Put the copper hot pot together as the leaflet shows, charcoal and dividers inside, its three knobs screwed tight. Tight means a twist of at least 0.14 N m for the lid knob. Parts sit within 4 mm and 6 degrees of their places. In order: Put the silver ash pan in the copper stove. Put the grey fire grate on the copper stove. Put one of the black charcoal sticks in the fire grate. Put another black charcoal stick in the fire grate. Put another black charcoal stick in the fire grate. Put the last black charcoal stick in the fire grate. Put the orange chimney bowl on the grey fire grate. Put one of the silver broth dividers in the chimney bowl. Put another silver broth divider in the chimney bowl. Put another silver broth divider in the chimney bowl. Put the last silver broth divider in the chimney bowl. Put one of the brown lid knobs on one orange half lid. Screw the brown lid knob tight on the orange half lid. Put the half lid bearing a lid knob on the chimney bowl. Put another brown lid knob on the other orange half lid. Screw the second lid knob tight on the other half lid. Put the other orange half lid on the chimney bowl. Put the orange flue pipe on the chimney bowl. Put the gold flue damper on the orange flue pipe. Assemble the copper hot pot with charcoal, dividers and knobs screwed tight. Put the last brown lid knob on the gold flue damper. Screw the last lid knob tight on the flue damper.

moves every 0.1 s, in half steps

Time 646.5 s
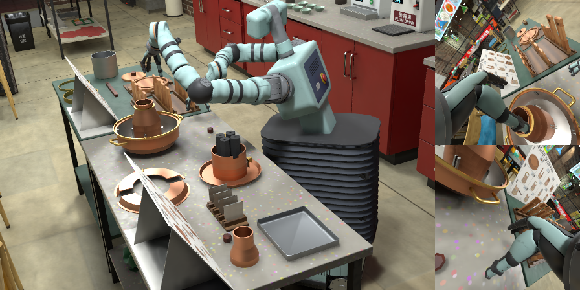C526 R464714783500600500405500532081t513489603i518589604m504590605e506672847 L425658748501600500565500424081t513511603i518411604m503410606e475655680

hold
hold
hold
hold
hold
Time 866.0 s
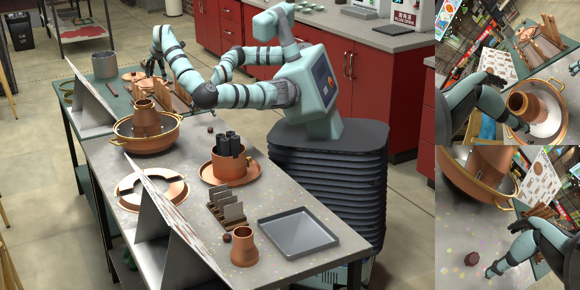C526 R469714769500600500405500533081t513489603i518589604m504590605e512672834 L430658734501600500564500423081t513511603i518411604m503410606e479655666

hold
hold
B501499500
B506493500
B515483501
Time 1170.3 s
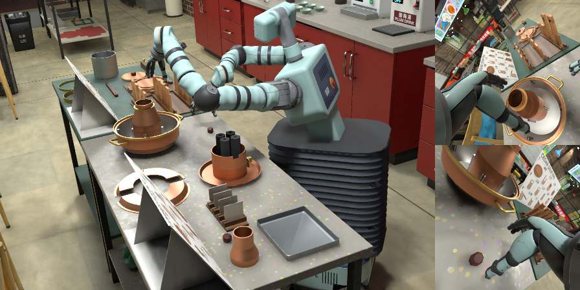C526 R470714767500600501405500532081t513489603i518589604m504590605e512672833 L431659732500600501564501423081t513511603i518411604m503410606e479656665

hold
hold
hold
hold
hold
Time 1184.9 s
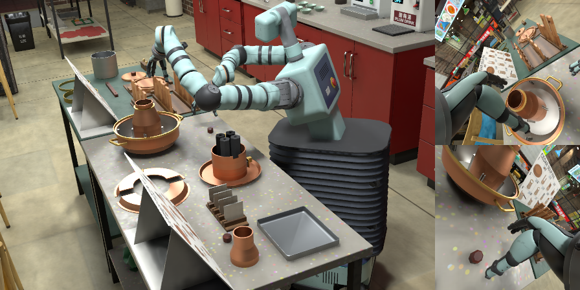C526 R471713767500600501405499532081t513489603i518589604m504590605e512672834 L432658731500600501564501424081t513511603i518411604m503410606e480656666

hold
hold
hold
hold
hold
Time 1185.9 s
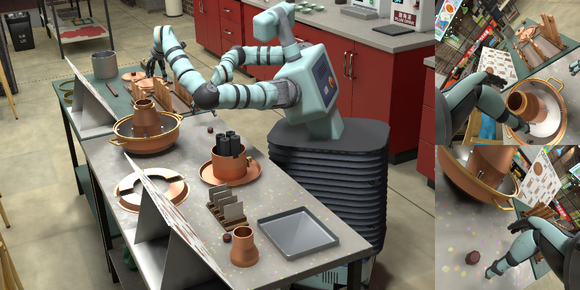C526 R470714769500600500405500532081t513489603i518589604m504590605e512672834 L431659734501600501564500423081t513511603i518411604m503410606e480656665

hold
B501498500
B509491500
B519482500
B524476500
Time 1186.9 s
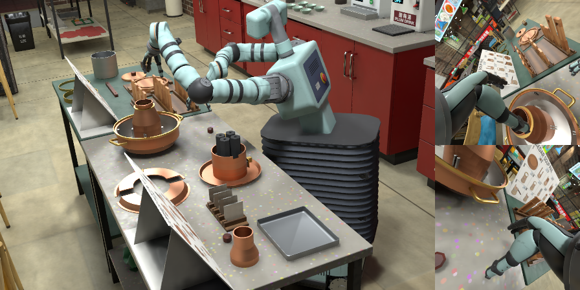C526 R464714783500600500405500532081t513489603i518589604m504590605e507672847 L426659748500600500564500423081t513511603i518411604m503410606e475655679

hold
hold
hold
hold
hold
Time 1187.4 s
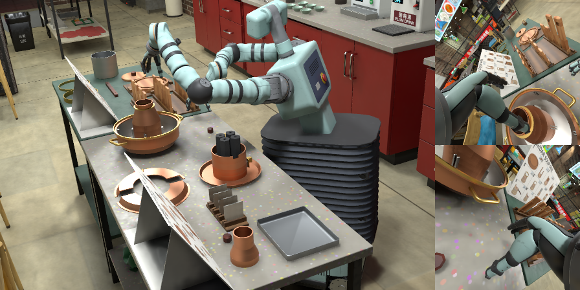C526 R464714783500600500405500532081t513489603i518589604m504590605e507672847 L425659748501600500564500423081t513511603i518411604m503410606e474656679

hold
hold
hold
hold
hold
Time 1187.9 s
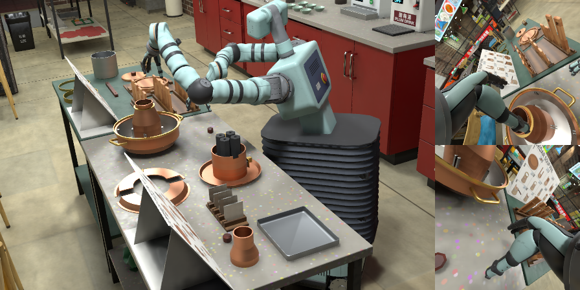C526 R464714782500600500405500532081t513489603i518589604m504590605e507672847 L425659747501600500564500423081t513511603i518411604m503410606e474656679

hold
hold
hold
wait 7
B498502500
B491510500
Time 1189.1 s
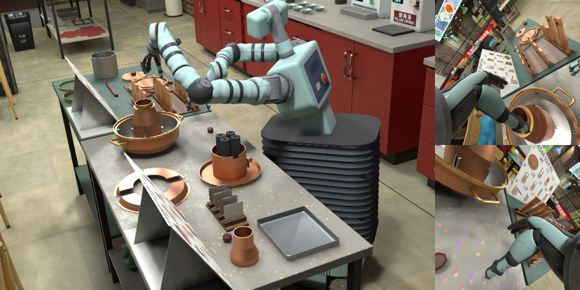C526 R464714782500600500405500532081t513489603i518589604m504590605e507672847 L425659747501600500564500423081t513511603i518411604m503410606e475656679

B483521499
B478527499
B480524499
B488515500
hold
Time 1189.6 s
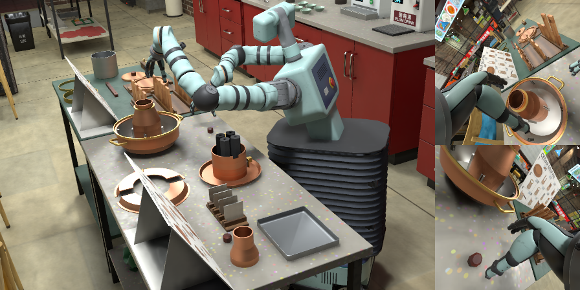C526 R469713766500600501405499532081t513489603i518589604m504590605e511672833 L430658731500600502564501423081t513511603i518411604m503410606e479656665

hold
hold
hold
hold
hold
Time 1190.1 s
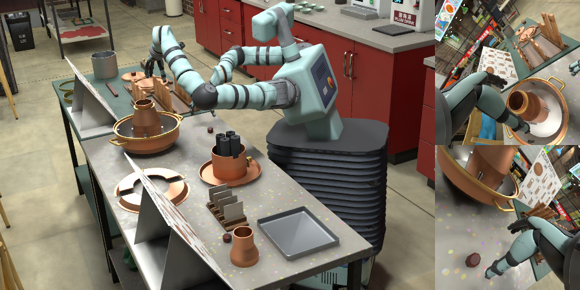C526 R469714768500600500405500533081t513489603i518589604m504590605e511672833 L430659733500600501564500423081t513511603i518411604m503410606e479656665

hold
hold
hold
hold
hold
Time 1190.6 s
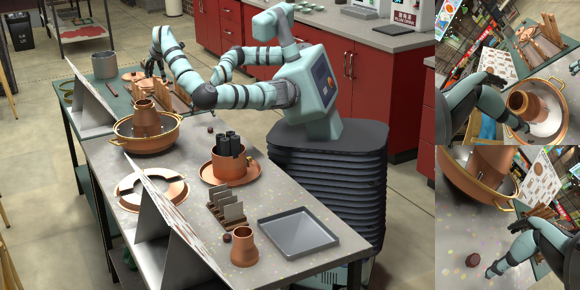C526 R469714768500600500405500533081t513489603i518589604m504590605e511672833 L430659733501600501564500423081t513511603i518411604m503410606e479656665

hold
hold
B506494500
B515483501
B522475502
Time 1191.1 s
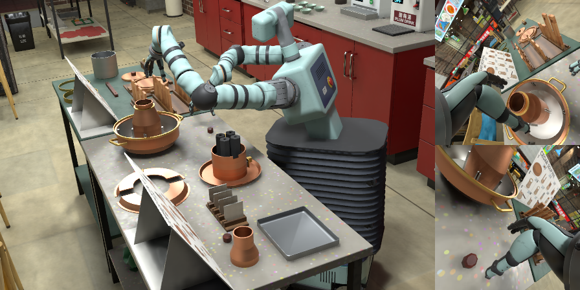C526 R468714770500600501405500532081t513489603i518589604m504590605e510672837 L429658734500600501564501423081t513511603i518411604m503410606e477656669

B523474501
B517481500
hold
hold
hold
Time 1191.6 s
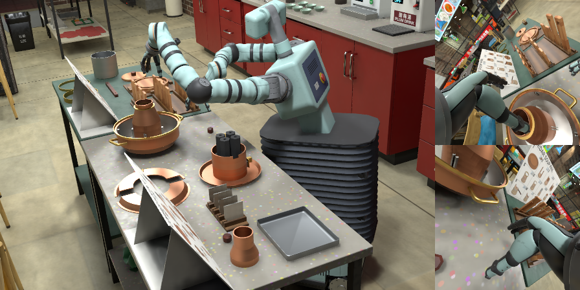C526 R464714782500600500405500532081t513489603i518589604m504590605e506672847 L425659747500600500564500424081t513511603i518411604m503410606e474655678

hold
hold
hold
hold
hold
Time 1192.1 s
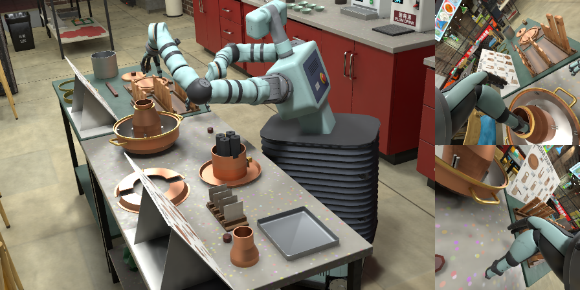C526 R464714782500600500405500532081t513489603i518589604m504590605e506672847 L425659747501600500564500424081t513511603i518411604m503410606e474656679

hold
hold
hold
hold
hold
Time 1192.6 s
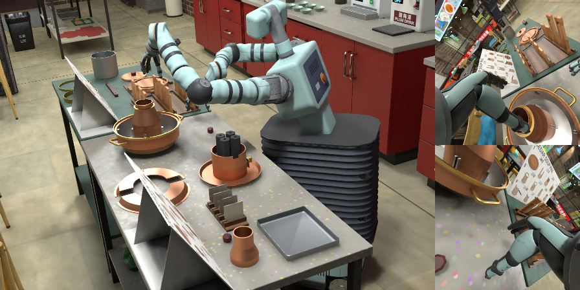C526 R464714782500600500405500532081t513489603i518589604m504590605e506672847 L425659747501600500564500424081t513511603i518411604m503410606e474656679

hold
hold
hold
hold
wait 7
B495505500
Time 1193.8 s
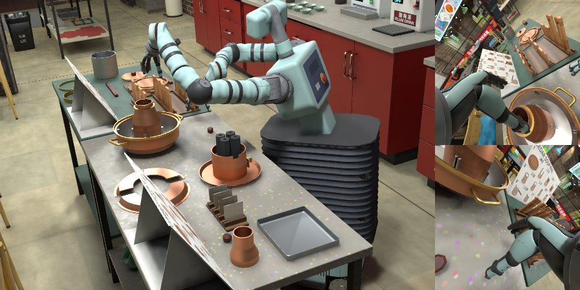C526 R464714782500600500405500532081t513489603i518589604m504590605e506672847 L425659747501600500565500424081t513511603i518411604m503410606e474656679

B484514501
B476521501
B475521501
B482515501
hold
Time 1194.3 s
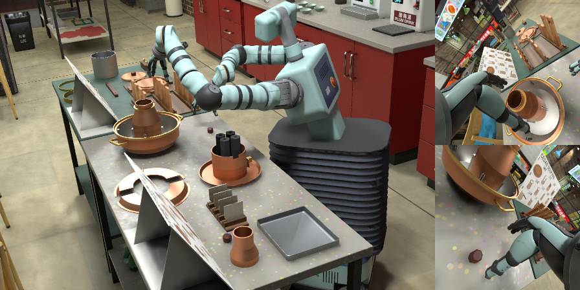C526 R471713767499600501405499532081t513489603i518589604m504590605e512672834 L432658731500600501565501424081t513511603i518411604m503410606e481655666

hold
hold
hold
hold
hold
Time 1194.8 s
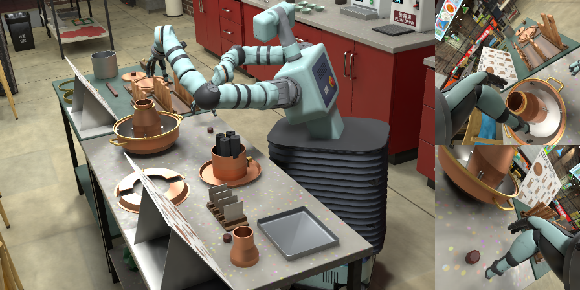C526 R470714769500600500405500532081t513489603i518589604m504590605e512672834 L431659734500600501565500424081t513511603i518411604m503410606e481656666

hold
hold
hold
hold
hold
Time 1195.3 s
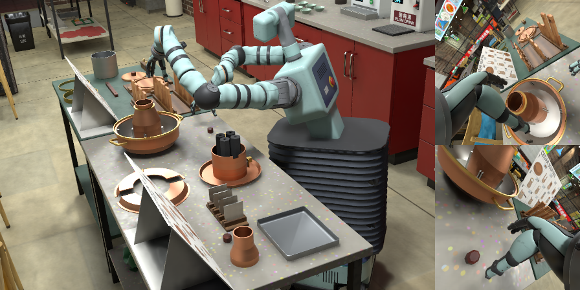C526 R470714769500600500405500532081t513489603i518589604m504590605e512672834 L431659734501600501565500424081t513511603i518411604m503410606e481656666

hold
hold
B504497500
B513488501
B522480501
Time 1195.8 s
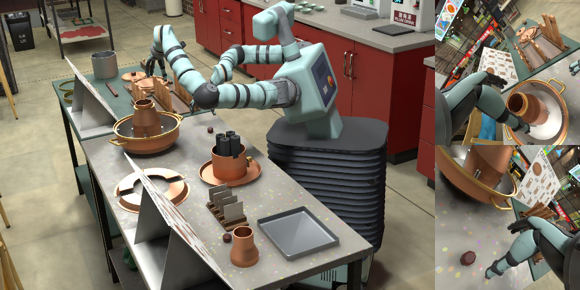C526 R468714772500600501405500532081t513489603i518589604m504590605e511672837 L429659737500600501565501424081t513511603i518411604m503410606e479656669

B524478501
B519483501
hold
hold
hold
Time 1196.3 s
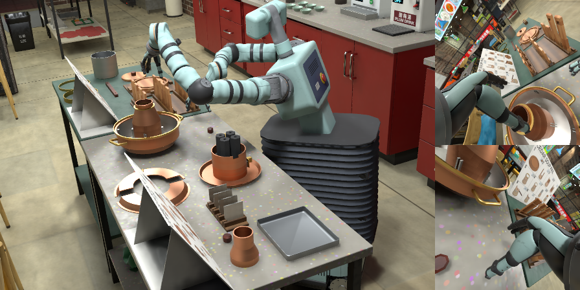C526 R464714780500600500405500531081t513489603i518589604m504590605e506672846 L426658745500600501565500424081t513511603i518411604m503410606e475655677

hold
hold
hold
hold
hold
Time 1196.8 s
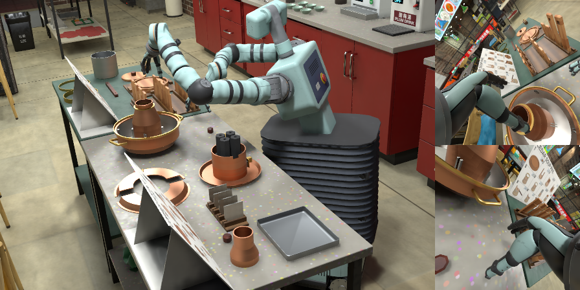C526 R464714781500600500405500532081t513489603i518589604m504590605e506672846 L425659746501600500565500424081t513511603i518411604m503410606e475656678

hold
hold
hold
hold
hold
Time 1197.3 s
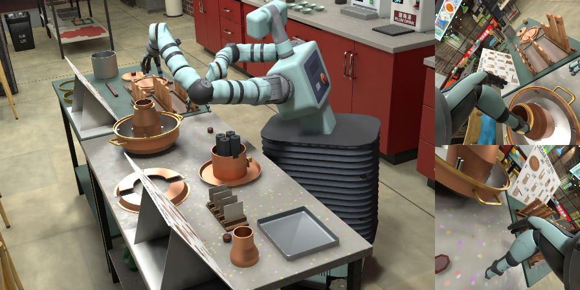C526 R464714781500600500405500532081t513489603i518589604m504590605e506672846 L425659745501600500565500424081t513511603i518411604m503410606e475656678

hold
hold
hold
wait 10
B497503499
B488511498
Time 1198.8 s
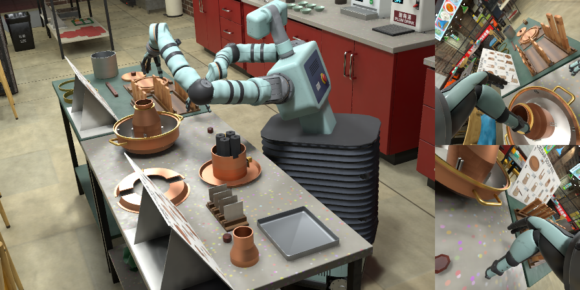C526 R464714781500600500405500532081t513489603i518589604m504590605e506672845 L425659745501600500565500424081t513511603i518411604m503410606e475656677

B479520497
B476523496
B480519497
B489510498
hold
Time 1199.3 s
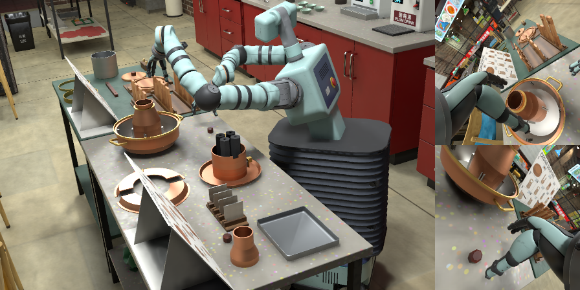C526 R471713768500600501405499533081t513489603i518589604m504590605e513672834 L432658732500600501564501423081t513511603i518411604m503410606e480656666

hold
hold
hold
hold
hold
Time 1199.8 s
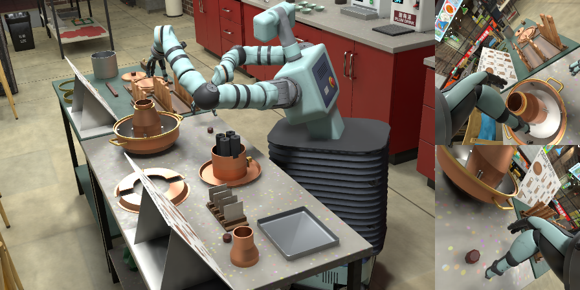C526 R470714769500600500406500533081t513489603i518589604m504590605e513672834 L431659734500600501564500423081t513511603i518411604m503410606e480656666

hold
hold
R503496501 L503496501
hold
B502499500
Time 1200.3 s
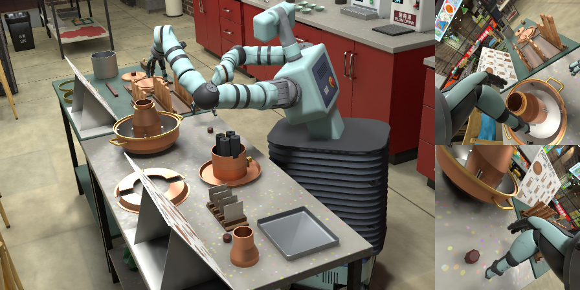C526 R470714769500600500406500533081t513489603i518589604m504590605e513672834 L431659734501600501564500423081t513511603i518411604m503410606e480656666

B509492501
B519483501
B526478501
B525479501
B516486501
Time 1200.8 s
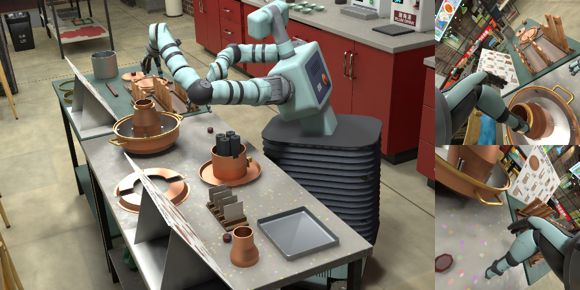C526 R464715782500600499405501533081t513489603i518589604m504590605e507672846 L424659747501600500564499423081t513511603i518411604m503410606e474656678

hold
hold
hold
hold
hold
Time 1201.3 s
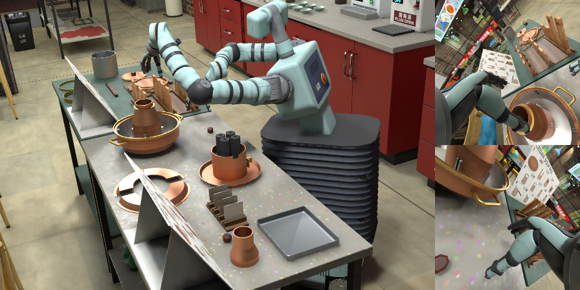C526 R464714782500600500405500532081t513489603i518589604m504590605e506672847 L425659746500600501564500424081t513511603i518411604m503410606e474656679

hold
hold
hold
hold
hold
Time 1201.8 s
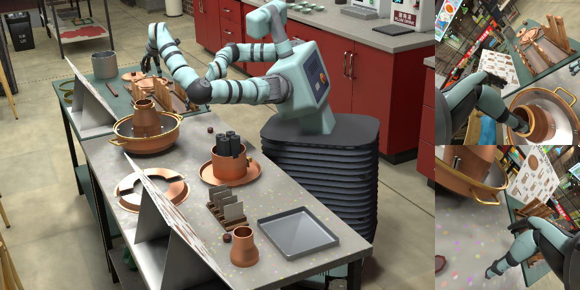C526 R464714782500600500405500532081t513489603i518589604m504590605e506672847 L425659747500600501564500423081t513511603i518411604m503410606e474656679

hold
hold
hold
hold
hold
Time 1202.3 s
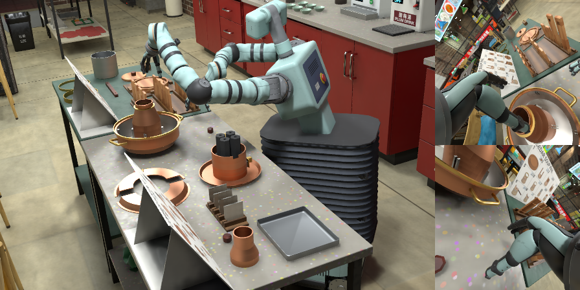C526 R463714782500600500405500532081t513489603i518589604m504590605e506672847 L424659747501600501564500423081t513511603i518411604m503410606e474656679

hold
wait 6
B498501500
B491508500
B481517500
B475522500
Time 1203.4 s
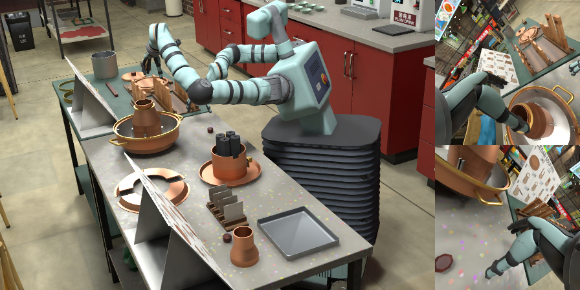C526 R465714778500600499405501532081t513489603i518589604m504590605e508672842 L426659744501600500564499423081t513511603i518411604m503410606e476656674

B477520501
B486512501
hold
hold
hold
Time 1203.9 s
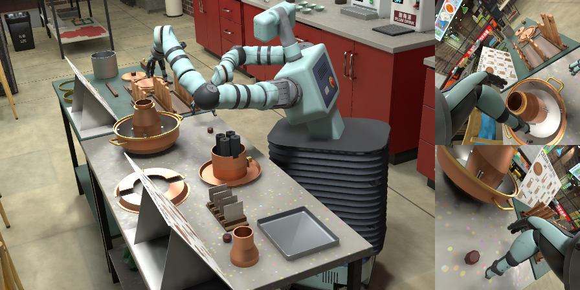C526 R469714770500600500405500532081t513489603i518589604m504590605e512673835 L430659735501600500564500424081t513511603i518411604m503410606e479656667

hold
hold
hold
hold
hold
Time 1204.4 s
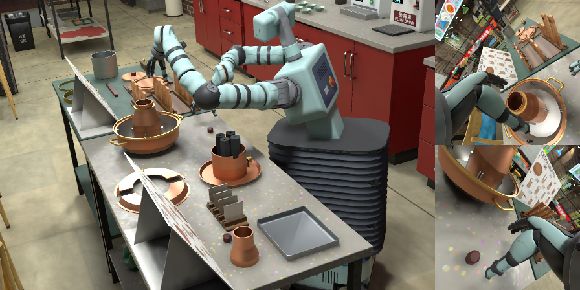C526 R470714769500600500405500532081t513489603i518589604m504590605e512672834 L431659734500600501565500424081t513511603i518411604m503410606e480656666

hold
hold
hold
hold
B501499500
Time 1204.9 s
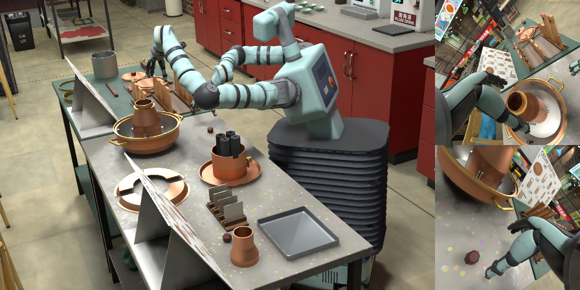C526 R470714769500600500405500532081t513489603i518589604m504590605e512672834 L431659734500600501565500424081t513511603i518411604m503410606e480656666

B509492500
B519482500
B525476501
B523478500
B515486500
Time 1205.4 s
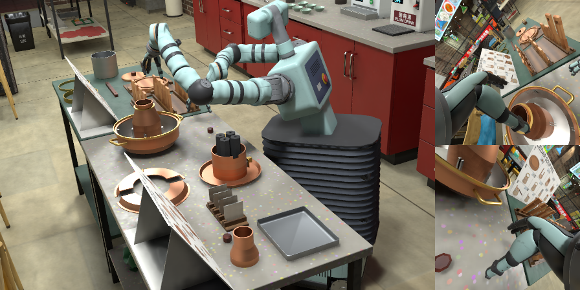C526 R464715783500600499405501532081t513489603i518589604m504590605e507672847 L425659748501600500564499424081t513511603i518411604m503410606e474656678

hold
hold
hold
hold
hold
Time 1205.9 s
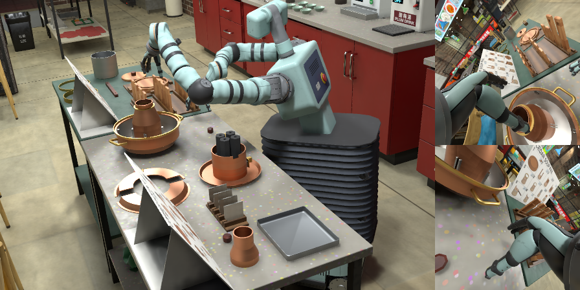C526 R464714782500600500405500532081t513489603i518589604m504590605e506672847 L425659747500600501565500424081t513511603i518411604m503410606e474656679

hold
hold
hold
hold
hold
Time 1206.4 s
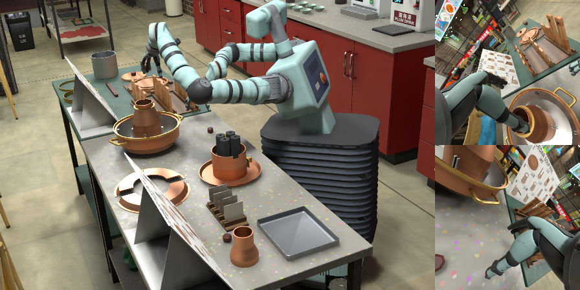C526 R464714783500600500405500532081t513489603i518589604m504590605e506672848 L425659747500600501565500424081t513511603i518411604m503410606e474656679

hold
hold
hold
hold
hold
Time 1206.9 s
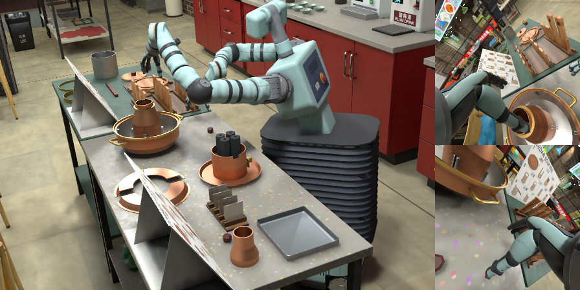C526 R463714783500600500405500532081t513489603i518589604m504590605e506672848 L425659747501600501565500424081t513511603i518411604m503410606e474656679

hold
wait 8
B499502500
B491509500
B481519499
B476525499
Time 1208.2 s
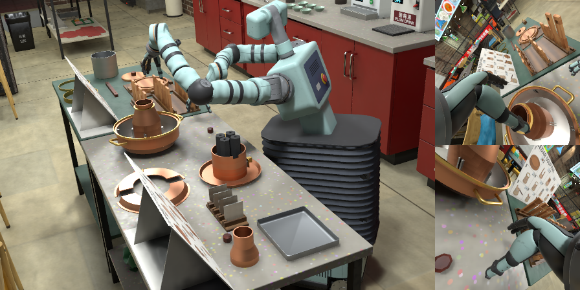C526 R465715779500600499405501532081t513489603i518589604m504590605e508672842 L426659744501600500564499424081t513511603i518411604m503410606e476656674

B477524499
B485515500
hold
hold
hold
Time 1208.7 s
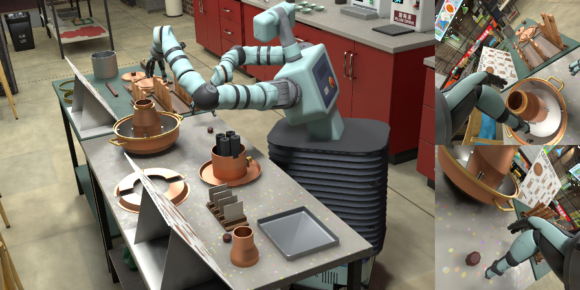C526 R469714770500600500405500532081t513489603i518589604m504590605e512673834 L430659734501600500564500423081t513511603i518411604m503410606e479656666

hold
hold
hold
hold
hold
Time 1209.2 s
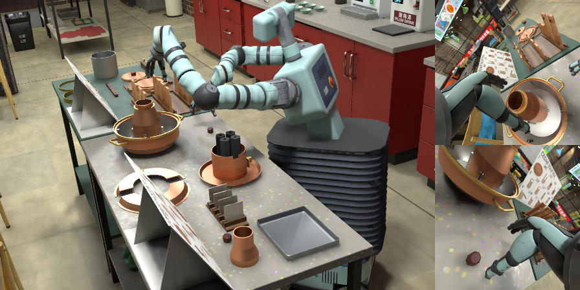C526 R469714769500600500405500532081t513489603i518589604m504590605e512672834 L430659733500600501565500424081t513511603i518411604m503410606e479656665

hold
hold
hold
hold
hold
